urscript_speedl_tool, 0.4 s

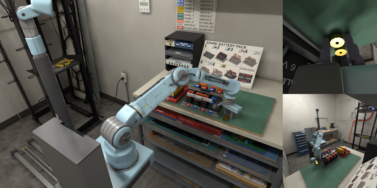R 441 809 959, 0 100 0, 54 0 -84, 30. Base. Camera 836, -5 54 84, 100 9 0

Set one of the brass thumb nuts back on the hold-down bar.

speedl(in_tool([0.000, 0.001, 0.001, 0.00, 0.00, 0.00]), a=5)
rq_move(254)
set_base([0.000, 0.000, 0.000])
